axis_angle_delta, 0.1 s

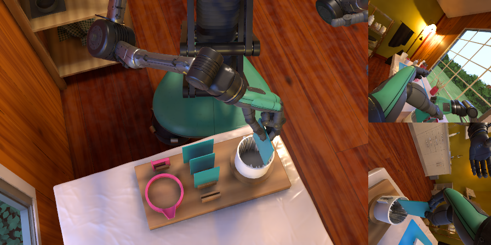R 547 69 961, 57 21 -80, -33 95 1, 0, tips 15 41 124, 23 54 125, 6 54 125, -10 42 56, -22 42 51. L 439 217 1142, 35 -93 -13, -93 -33 -17, 96, tips 15 12 123, 21 -106 124, 4 -106 125, -13 -107 122, -28 -104 102. Camera 880 -88 1716, -44 -3 -90, 0 100 -3

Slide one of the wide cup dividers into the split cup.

right position: 0.0 -0.1 -0.8; rotation: -0.10 -0.69 0.72 0.1; thumb: 0.2 1.4 -0.6; index: -0.2 -0.8 -0.3; middle: -0.1 -0.7 -0.3; ring: 0.0 -0.1 0.1; little: 0.0 0.0 0.0
left position: 0.0 0.0 0.0
